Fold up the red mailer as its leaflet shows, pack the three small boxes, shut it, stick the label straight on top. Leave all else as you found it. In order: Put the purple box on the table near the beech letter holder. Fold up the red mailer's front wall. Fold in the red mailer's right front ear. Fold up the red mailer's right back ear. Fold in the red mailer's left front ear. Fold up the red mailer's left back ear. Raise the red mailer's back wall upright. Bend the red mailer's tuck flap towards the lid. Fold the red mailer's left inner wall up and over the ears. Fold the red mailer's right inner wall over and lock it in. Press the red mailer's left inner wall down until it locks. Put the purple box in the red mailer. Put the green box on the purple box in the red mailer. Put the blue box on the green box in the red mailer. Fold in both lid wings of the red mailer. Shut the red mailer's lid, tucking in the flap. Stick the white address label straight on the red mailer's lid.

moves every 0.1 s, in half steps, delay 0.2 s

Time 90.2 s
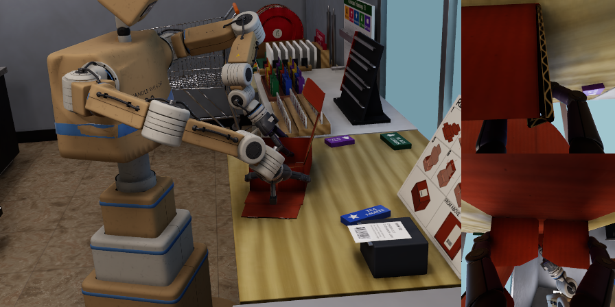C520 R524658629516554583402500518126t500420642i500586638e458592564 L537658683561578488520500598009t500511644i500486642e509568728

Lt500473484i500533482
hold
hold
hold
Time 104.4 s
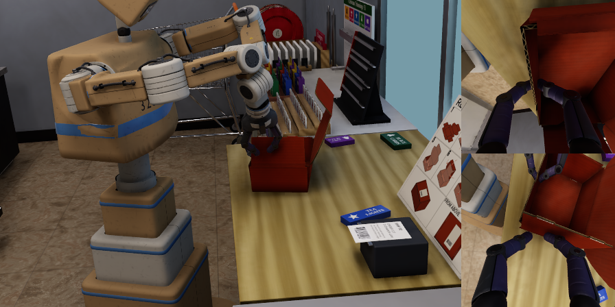C520 R513633624506588547598486513035t500474646i500526647e460569568 L511653666493594466598500480000t500504644i500492646e510564740

R502502517470452482500e522450559
R512502519464440476500i500507499e524448573
R519506518463434475500i500501500
R522508518461434473500i500498501
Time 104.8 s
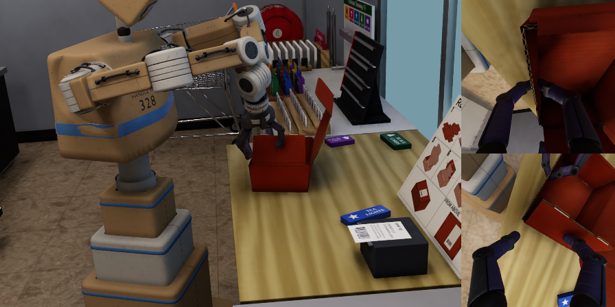C520 R513634626505595531589482542074t500461646i500552644e464560578 L511653666493594466598500480000t500504644i500492646e510564740

R523510519461432473500i500495502
R523514522461434473500i500494502
R523520519464438476500i500494502
R521522513470448479500i500494502
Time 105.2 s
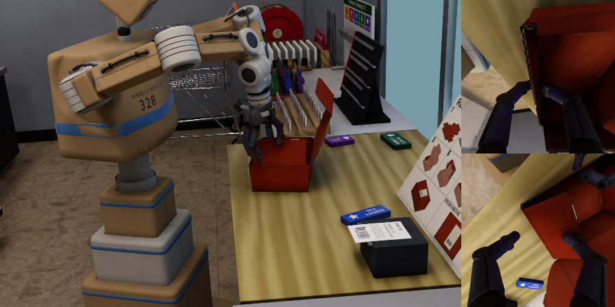C520 R519636629514599509555485582071t500461646i500548645e467554592 L511653666493594466598500480000t500504644i500492646e510564740

R515524502477462484500i500495502
R512524492485474487500i500495501
R509526489491484487500i500495501
R506530492492492486500
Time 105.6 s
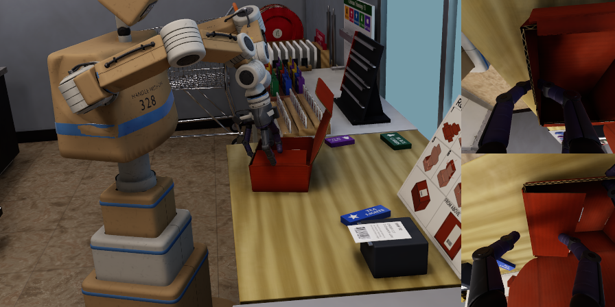C520 R524641631526596496523497597065t500460646i500542647e469555598 L511653666493594466598500480000t500504644i500492646e510564740

R503530492495498483500i500495500
R500530489496500481500
R501528483496500481500i500496500
R501524480495502483500
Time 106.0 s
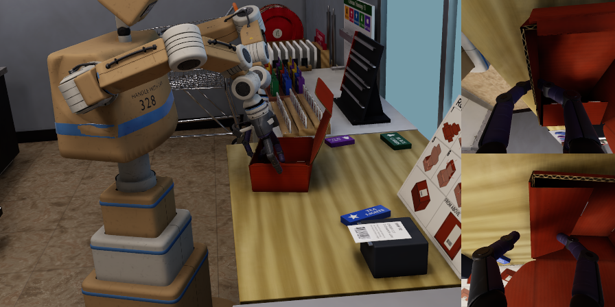C520 R525647629537593494517499599063t500460646i500540647e470558595 L511653666493594466598500480000t500504644i500492646e510564740

R501518483498502486500
R501510486499502490500i500496499
R499504490
hold
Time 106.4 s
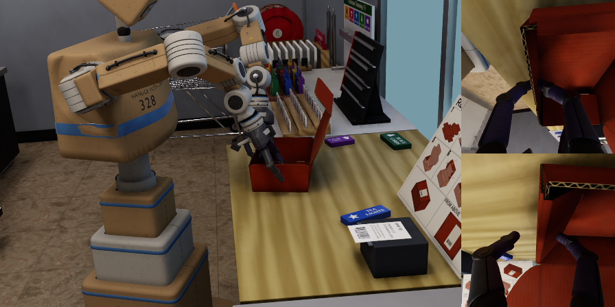C520 R526652626547588492517499598062t500460646i500539647e470561592 L511653666493594466598500480000t500504644i500492646e510564740

hold
hold
R500500497t500512500i500499500
R500502497499500499500
R501506499t500512500i500500501
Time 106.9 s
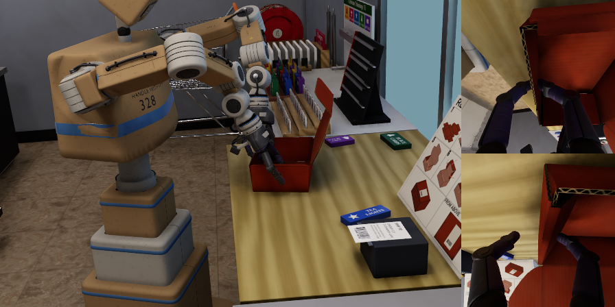C520 R526652625548588492517500598061t500463646i500540646e470561592 L511653666493594466598500480000t500504644i500492646e510564740

R500510500500502497500t500512500i500500501 Li500542467
R501512501500502497500t500504499i500490500
R500512500499502496500i500490499
R500512500t500502499i500487499
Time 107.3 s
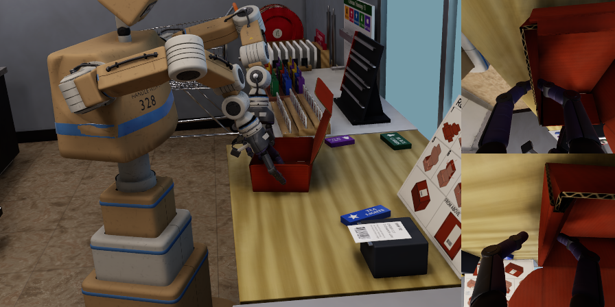C520 R526654625549587492517499598044t500478646i500539646e470562592 L511653666493594466598500480000t500504644i500492646e510564740

R500512500497500497500t500505499i500490499
R501512501499500496500t500506499i500491500
R501510501t500507499i500491499
R501512499497502497500t500507499i500490499
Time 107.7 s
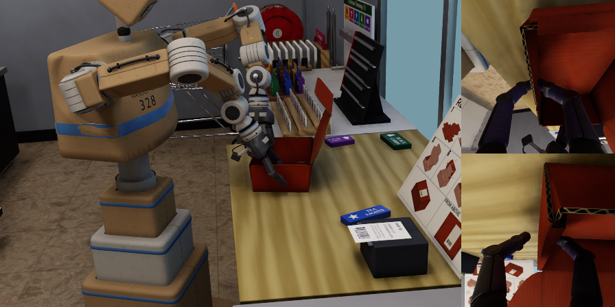C520 R527656626552585491517499599029t500481645i500527645e471564593 L511653666493594466598500480000t500504644i500492646e510564740

R500514497497502497500t500507499i500489499
R500514497497500497500t500505498i500489499
R500516494497500497500t500504498i500490499
R500518494497502497500t500504498i500489499
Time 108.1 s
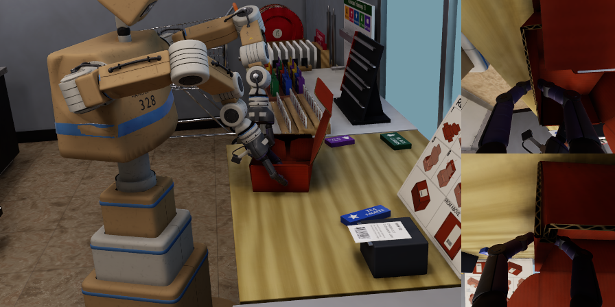C520 R528657627555583491517499599017t500488644i500522643e471566594 L511653666493594466598500480000t500504645i500492646e510564739

R500520494497502497500t500505498i500489499
R502522493t500506498i500488499
R502522493t500507498i500487499
Rt500508497i500486498
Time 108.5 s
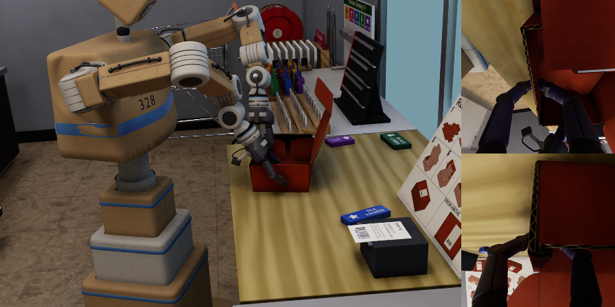C520 R528658627557581491517499598017t500487643i500521641e472567594 L511653666493594466598500480000t500504645i500492646e510564739

Rt500509497i500485498
hold
Rt500510496i500483497
Rt500511495i500482496
Rt500512495i500481496
R500518494i500480495
R500516494t500513494i500478495
hold
R500512494497500500500t500515493i500476493
R500510494
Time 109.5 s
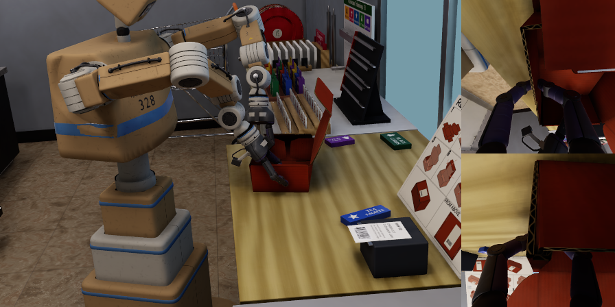C520 R528658627557582491517499598016t500488643i500520641e472567594 L511653666493594466598500480000t500504645i500492646e510564739

R502510496t500517492i500474491
R502508496
R502506496t500518491i500472490
R501504499
